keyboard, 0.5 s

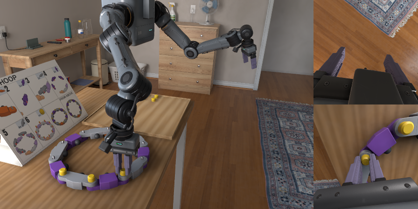R -94 514 668, 0 100 0, -97 0 23, 21. L 590 402 1590, 31 94 16, 18 11 -98, 94. Base. Camera 561, 1 40 92, 100 -2 0

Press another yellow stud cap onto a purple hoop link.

R> a1 w1 z13
